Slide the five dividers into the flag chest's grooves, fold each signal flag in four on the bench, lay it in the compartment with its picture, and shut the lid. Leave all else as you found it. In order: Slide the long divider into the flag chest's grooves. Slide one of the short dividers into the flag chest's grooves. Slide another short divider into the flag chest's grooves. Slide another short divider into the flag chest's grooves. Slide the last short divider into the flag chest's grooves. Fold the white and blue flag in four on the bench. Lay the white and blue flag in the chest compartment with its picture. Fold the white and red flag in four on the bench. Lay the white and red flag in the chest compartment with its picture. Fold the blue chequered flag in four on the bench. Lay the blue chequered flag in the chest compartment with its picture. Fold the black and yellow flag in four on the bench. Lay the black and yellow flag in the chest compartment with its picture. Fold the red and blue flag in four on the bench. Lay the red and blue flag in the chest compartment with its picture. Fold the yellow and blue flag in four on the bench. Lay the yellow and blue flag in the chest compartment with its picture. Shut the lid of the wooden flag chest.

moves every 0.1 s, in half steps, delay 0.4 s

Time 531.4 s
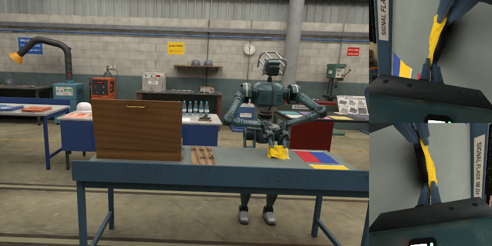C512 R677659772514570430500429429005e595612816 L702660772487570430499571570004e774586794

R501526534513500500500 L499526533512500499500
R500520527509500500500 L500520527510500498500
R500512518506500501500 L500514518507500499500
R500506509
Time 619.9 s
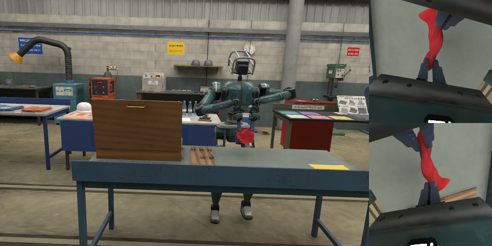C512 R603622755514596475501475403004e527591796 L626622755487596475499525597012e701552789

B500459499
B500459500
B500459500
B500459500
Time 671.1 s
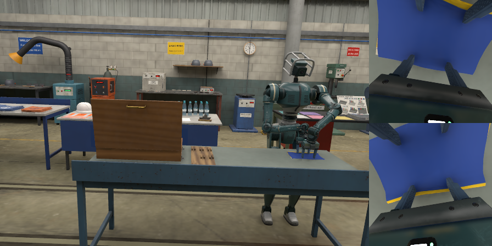C512 R746673787500599486400500500078e684632835 L746673762500599514600500499078e800580790

R500504500 L500504500
R500506500 L499508502
R500508500 L499508502
R500508500 L500506500
L499508502
hold
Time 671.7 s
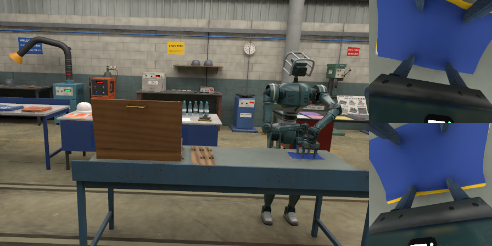C512 R746673787500599486400500500078e684632835 L746673762500599514600500499078e800580790

hold
R497508501
hold
hold
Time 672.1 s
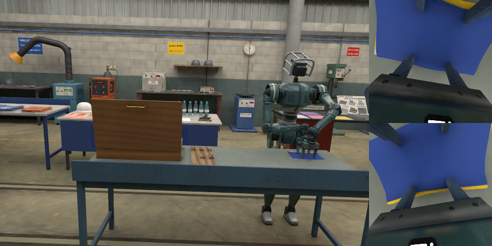C512 R746673787501599486400501500078e684632835 L746674762500599513600500499078e799581790

hold
R497508501501500503490 L500508500502500501490
R497506501501500503490 L500506500502500501490
R500506500502500501490 L501506503500500500490
R500506500500500500492 L501506503500500500491
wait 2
R500508500
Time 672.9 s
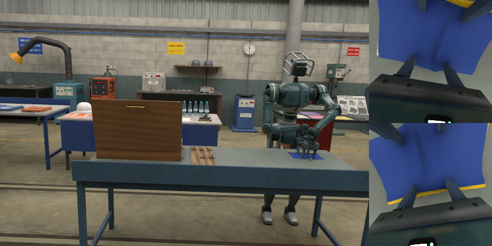C512 R746673787500599486400500500068e684632835 L746674762500599514600500499064e799581790

hold
L500508500
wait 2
R499508502500500500490 L502508501502500501490
R499508502500500500490 L502506501502500501490
R500508500502500501490 L502506501500500500490
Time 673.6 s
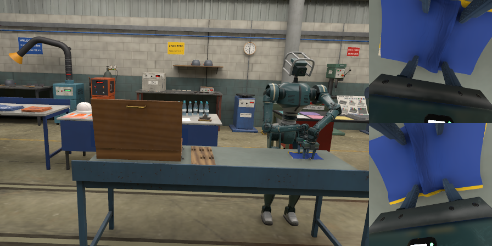C512 R746673787500599485400500500060e684632835 L746674762500599514600500499059e799581790

R498506499503500499490 L500508500500502500492
hold
R497508501500500500500
hold
hold
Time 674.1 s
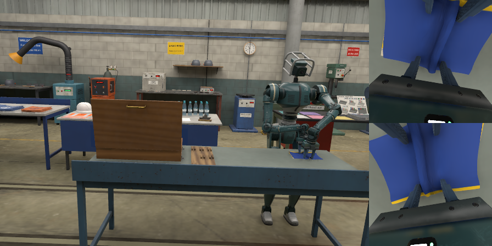C512 R746673787500599486400500500046e684632835 L746674762500599514600500500046e800581790

R498508499500500500490 L500506500500500500490
R498508499500500500490 L502506501500500500490
R500506500500500500492 L502508501500500500490
hold
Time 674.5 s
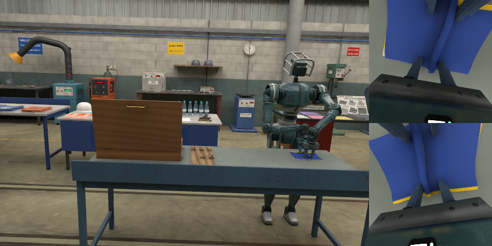C512 R746673787500599486400500501041e684632835 L746674762500599514600500499042e799581790

hold
R499508502
hold
hold
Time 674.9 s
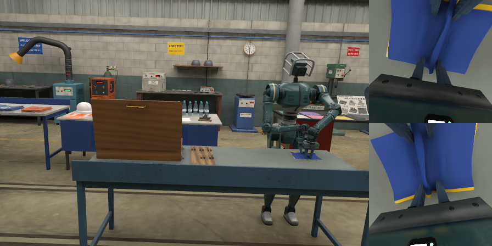C512 R746673787500599485400500501025e684632835 L746674762500599514600500499023e799581790

R500508500502500501490 L502506501500500500490
R500506500502500501490 L502506501500500500490
R499506502500500500490 L502506501503500499490
R499506502501500498493 L501506498503500499493
R499508502501500498495 L500508500500500500494
R497508501502500501500 L502506501
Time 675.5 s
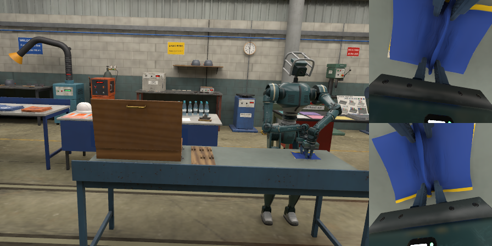C512 R746673787500599486400500501015e684632835 L746674762500599513600500499016e800581790

hold
R497506501
hold
R497508501500500500490
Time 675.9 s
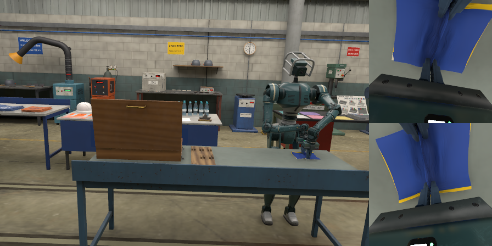C512 R746673787501599485400501501005e684632835 L746674762500599514600500499004e799581790

hold
hold
R499506502
L502508501
hold
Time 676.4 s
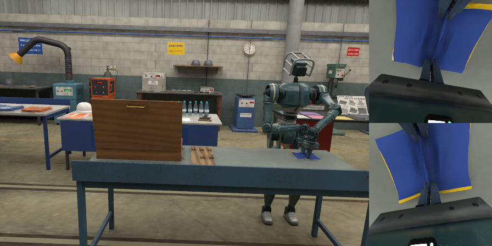C512 R746673787500599486400501501004e684632835 L746674762500599514600500499004e800581790

R497508501
L502506501
hold
R499506502
hold
hold
R497508501
hold
R497506501
hold
L502508501
R499508502
L502506501
hold
R499506502
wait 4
R497508501
hold
R499506502
hold
L502508501
R499508502
L502506501
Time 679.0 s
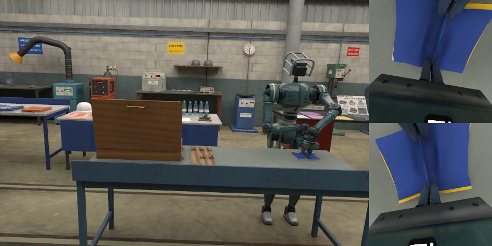C512 R746673787500599485400501501004e684632835 L746674762500599514600500499004e800581790

hold
R499506502
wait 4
R497508501
hold
R499506502
hold
hold
R497496501 L502496501
R497484501502500501500 L502484501
R500468500 L501468498
R501454498 L500454500
R499440497 L500440500
